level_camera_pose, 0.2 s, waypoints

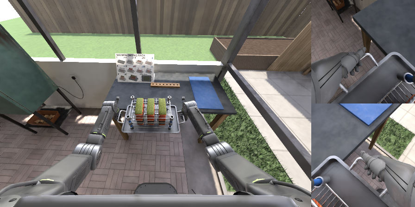R 177 680 467, -62 76 22, 79 59 17, 0, tips 53 81 67, 19 67 86, 4 60 87, -11 57 83, -26 56 73. L -246 681 469, 62 76 21, 79 -59 -18, 0, tips 54 -81 67, 19 -67 86, 4 -59 86, -11 -57 83, -27 -56 74. Base. Head 0 49. Camera 755, 0 76 65, 100 0 0
R544670367438576522579559517000t500500500i500500500m500500500r500500500l500500500 L439670367562576521579441482000t500500500i500500500m500500500r500500500l500500500 B500500500 E500500

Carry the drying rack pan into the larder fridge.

R545669366440577523580558517000t499500500i500496498l500498499 L438669366560577521580442483000i501504498l500501500 B444522503
